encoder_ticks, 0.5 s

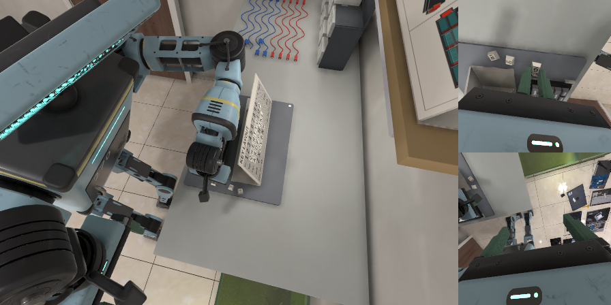R joints 19 136 36 120 141 -85 46, 344 -262 335, 0 0 -100, 0 -100 0, 110. L joints 121 14 -102 109 90 -86 -2, 406 31 49, 3 13 -99, -99 11 -1, 14. Torso joints 414. Base. Camera 530 -233 770, -12 46 -88, 97 24 -1
2267,3598,2463,3408,3656,1077,2569,110,3422,2211,888,3286,3072,1069,2021,14,414,0,0,2048

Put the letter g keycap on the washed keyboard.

2268,3598,2463,3408,3656,1076,2569,110,3490,2404,886,3515,3043,1078,1600,9,413,0,0,2048
